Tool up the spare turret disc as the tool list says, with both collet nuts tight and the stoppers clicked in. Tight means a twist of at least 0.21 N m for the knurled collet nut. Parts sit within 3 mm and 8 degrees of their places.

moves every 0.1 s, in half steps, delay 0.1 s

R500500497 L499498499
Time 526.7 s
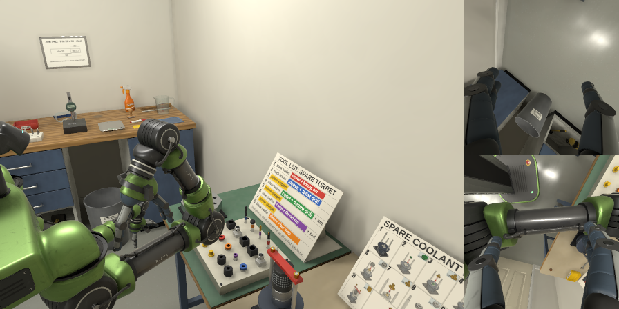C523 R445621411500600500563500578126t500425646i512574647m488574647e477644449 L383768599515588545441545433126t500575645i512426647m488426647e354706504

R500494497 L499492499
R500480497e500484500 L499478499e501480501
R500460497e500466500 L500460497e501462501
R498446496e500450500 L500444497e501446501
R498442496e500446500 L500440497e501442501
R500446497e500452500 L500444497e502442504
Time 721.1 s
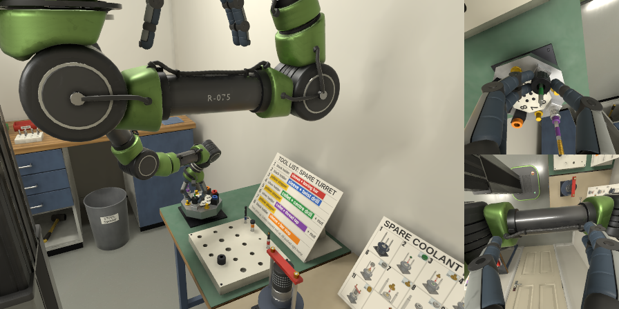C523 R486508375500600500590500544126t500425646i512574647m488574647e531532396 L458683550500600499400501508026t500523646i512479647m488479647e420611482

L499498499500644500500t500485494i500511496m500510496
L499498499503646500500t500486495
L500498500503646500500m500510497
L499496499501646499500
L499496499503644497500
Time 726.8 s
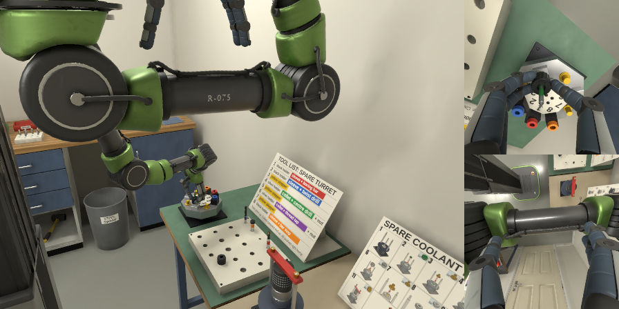C523 R486508375500600500590500544126t500425646i512574647m488574647e531532396 L458683551500600499427501568022t500521644i512483646m488482646e414614474

L499498499501630499500
L499496501501608499500
L499496501503576500500
L500496503503542500500
hold
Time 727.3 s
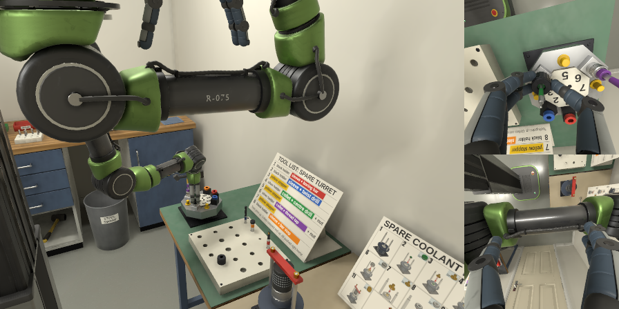C523 R486508375500600500590500544126t500425646i512574647m488574647e531532396 L458683551499600499488501599022t500521644i512483646m488482646e407617467

hold
hold
hold
L499496499500540497500
L500496500500578497500
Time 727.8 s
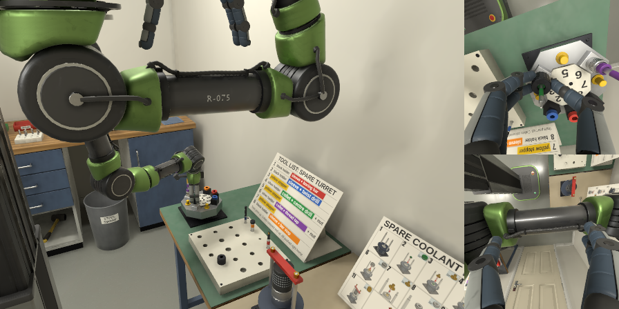C523 R486508375500600500590500544126t500425646i512574647m488574647e531532396 L458683551500600499494501600022t500521644i512483646m488482646e406617466

L500496500501590499500
L500496503503574500500
L500496503503546500500
hold
L501496501501508499500
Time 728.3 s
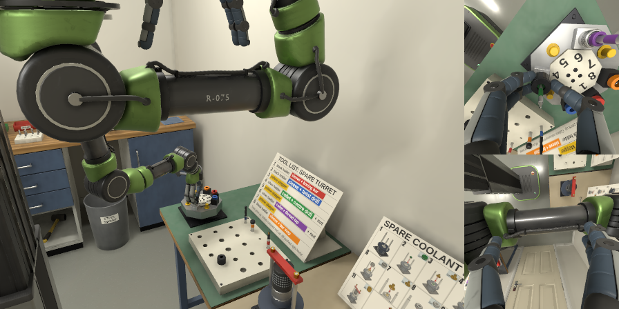C523 R486508375500600500590500544126t500425646i512574647m488574647e531532396 L458683551499600499541501591022t500521644i512483646m488481646e403617464

hold
hold
L499496501501496499500t500479491i500519492m500520492
L499496501501486499500t500491497i500508497m500509497
L500496500500454500500t500501500i500499500m500499500
L500496500500418500500t500502500i500498500m500498500
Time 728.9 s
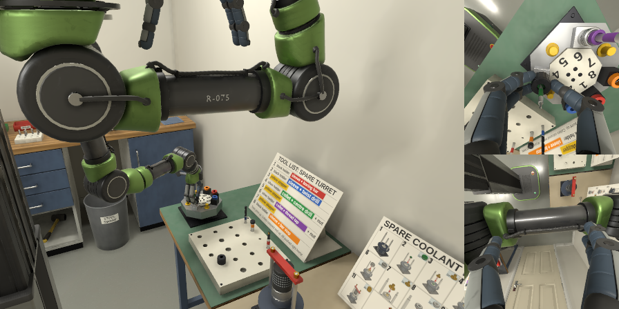C523 R486508375500600500590500544126t500425646i512574647m488574647e531532396 L458683551500600500537500593023t500521644i512482646m488481646e404617464

L499498499499386501500t500502500i500498500m500498500
L497498497501366501500
L497498497501358501500
L497498497503354503500
L497498497500354503500
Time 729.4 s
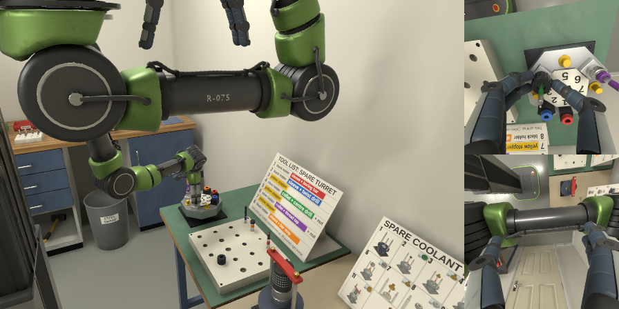C523 R486508375500600500590500544126t500425646i512574647m488574647e531532396 L459683551501600499457501590028t500524644i512479646m488478646e411615471

L497498497500354503500t500502501i500501500m500501500
L497496497499384504500t500503501i500505500m500505500
L496496499499426504500
L496498499499492504500i500499500
L494498497499552501500t500494499i500505498m500504498
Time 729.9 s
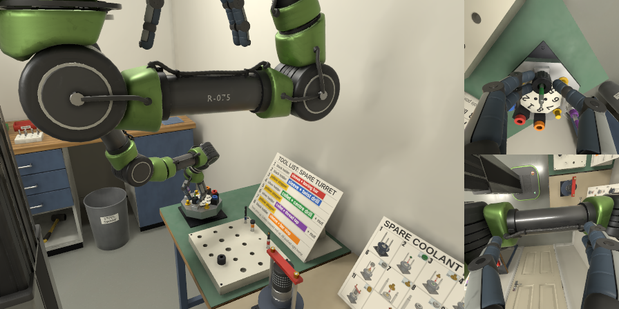C523 R486508375500600500590500544126t500425646i512574647m488574647e531532396 L459683550501600500405501531028t500527645i512482647m488481647e419612480

L496498499500598500500t500482494i500513495m500512495
L496498499500618500500t500473488i500521491m500520491
L497498500501624499500t500474489i500522491m500520492
L497498500501626499500t500475489i500524490m500520492
L497496500503608500500
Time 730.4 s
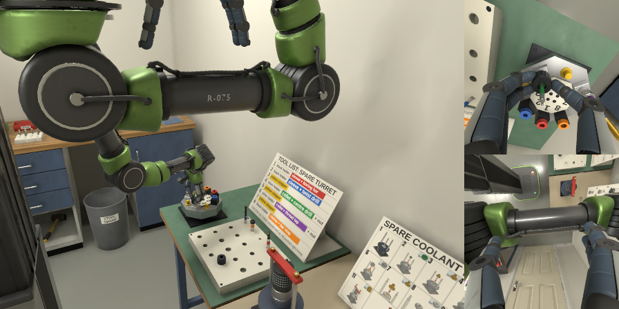C523 R486508375500600500590500544126t500425646i512574647m488574647e531532396 L459683551500600498446502584022t500522643i512481646m488484645e411616470

L496498499503582500500t500476490i500526489m500517493
L493498499503550500500i500527488
hold
Lt500477490i500530487m500513494
hold
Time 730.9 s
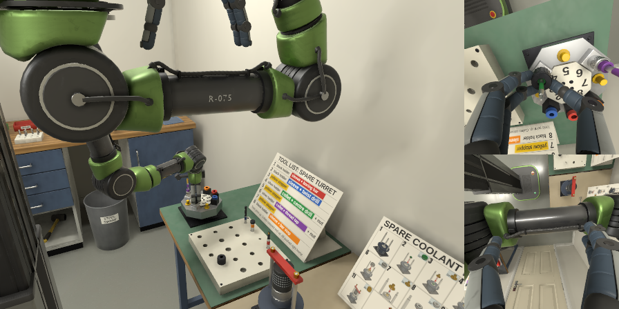C523 R487509374500600500590500544126t500425646i512574647m488574647e531532396 L460683551500600499489501599018t500520643i512479647m488489644e407617466

hold
L489498497500542500500i500531486
L490498499500582500500
L489498500501594501500
L487498502503576500500t500476489i500527489m500513493
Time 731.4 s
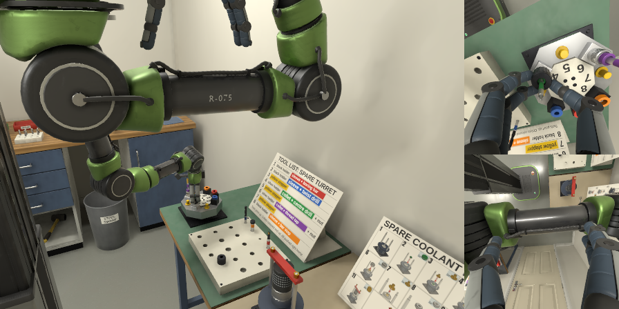C523 R487509375500600500590500544126t500425646i512574647m488574647e531532396 L460683550501600498515502599016t500519643i512479647m488492644e405617464

L486496503503546500500
L486498506503524500500
hold
Li500530489
hold
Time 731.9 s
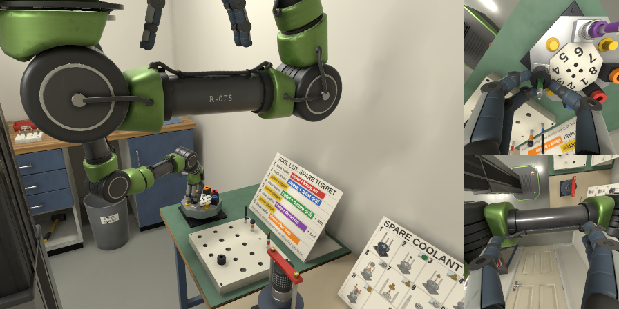C523 R487509374500600500590500544126t500425646i512574647m488574647e531532396 L460683550501600500540500591014t500517642i512477648m488496642e403617463

hold
Lt500486494i500519494m500506497
Lt500498499i500504499m500501499
Lt500501500i500499500m500499500
Lt500503500i500498500m500497500
Lt500503500i500497500m500496500
Lt500503500m500495500
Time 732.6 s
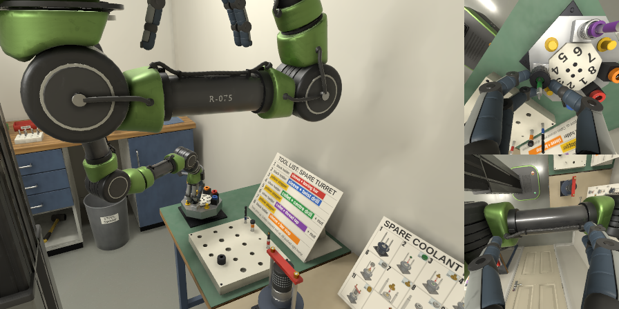C523 R487509374500600500590500544126t500425646i512574647m488574647e531532396 L460683550501600500541500591018t500520643i512474648m488495642e403617463

Lt500501500i500498499
Lt500499500m500495500
Lm500495501
Lm500495501
L483492500m500495501
L483480500m500494501
L484458499i500501500
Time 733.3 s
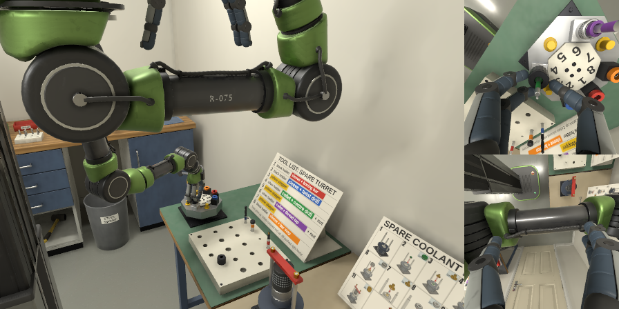C523 R487509375500600500590500544126t500425646i512574647m488574647e531532396 L460682551501600500541499591022t500520643i512471647m488491643e403617463

L486428498
L494414483499496501500t500506501i500498500m500487501
L516420449497484500500t500508502i500498500m500485502
L536442413499474501500t500508503i500499500m500487503
L551466383499466501500t500505502
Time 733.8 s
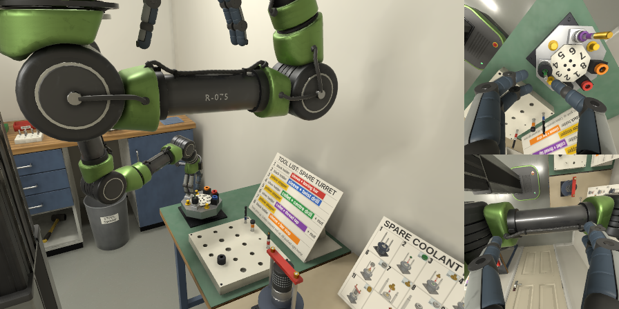C523 R485508375500600500590500544126t500425646i512574647m488574647e530532396 L461668545500600500535500594037t500527644i512470647m488474645e401618460

L556486369499462501500t500503501
L556502363500460500500
L553512363500458500500m500499500
L552522364499458499500t500501500
L552528367499458499500
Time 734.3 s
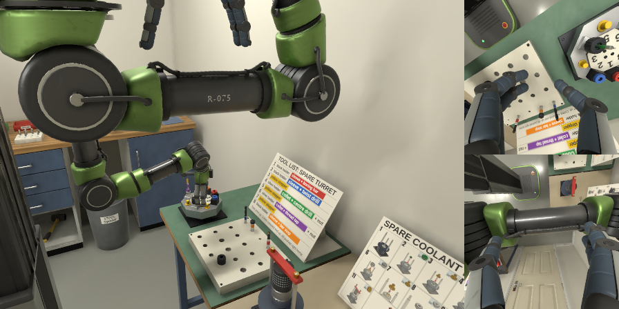C523 R486508374500600500590500544126t500425646i512574647m488574647e531532396 L472668517500600501507499600041t500529645i512471647m488471646e397618454

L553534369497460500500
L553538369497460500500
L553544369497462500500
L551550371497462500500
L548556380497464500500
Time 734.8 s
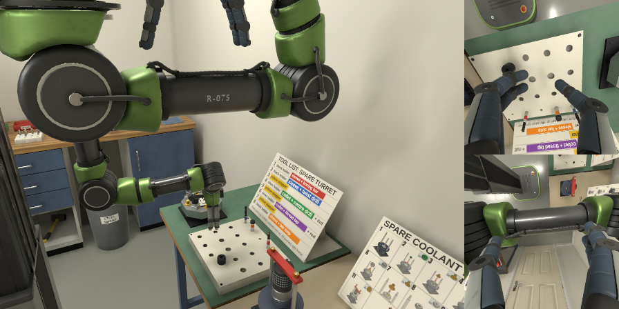C523 R486508375500600500590500544126t500425646i512574647m488574647e531532396 L483676490500600500479500598042t500530645i512471647m488471646e402618455

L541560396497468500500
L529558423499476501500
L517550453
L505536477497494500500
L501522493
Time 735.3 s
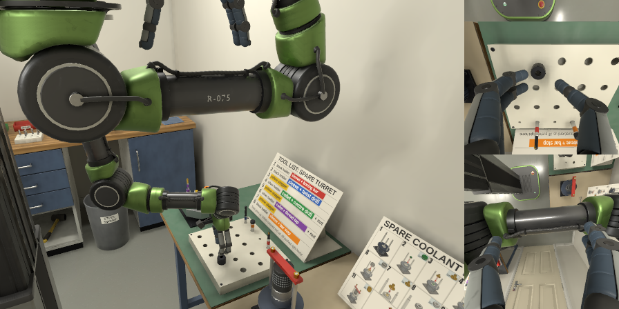C523 R486508374500600500590500544126t500425646i512574647m488574647e531532396 L489687474500600500463500593042t500530645i512471647m488471646e411617455

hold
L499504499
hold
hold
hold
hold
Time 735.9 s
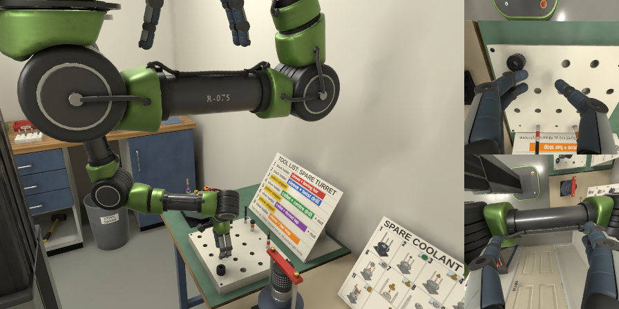C523 R486508374500600500590500544126t500425646i512574647m488574647e531532396 L490689474500600499463501593042t500530645i512471647m488471646e411617455

hold
hold
L496500502
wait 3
L497496489
L495492476500502500500
L492484448500506500500
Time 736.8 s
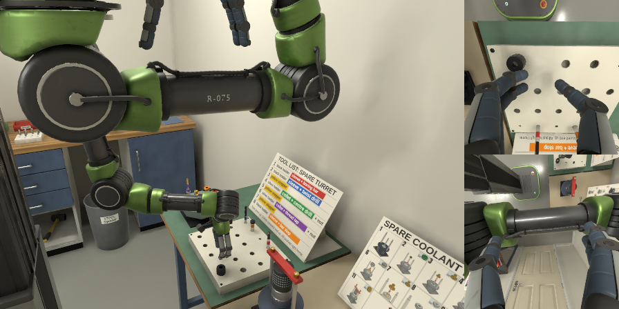C523 R486508375500600500590500544126t500425646i512574647m488574647e531532396 L489689473500600499463501593042t500530645i512471647m488471646e410617455

L487480424500510500500
L485482406500512500500
L485488403500512500500
L487502421500510500500
L490514446
